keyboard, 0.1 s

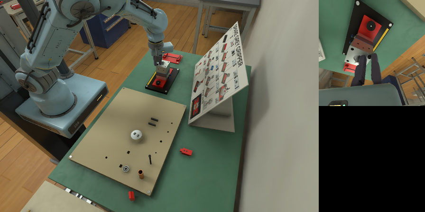R -22 508 691, 0 100 0, -95 0 -31, 13. Base. Camera 602, -1 77 64, 100 2 0

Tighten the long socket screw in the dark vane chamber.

> d1 q11
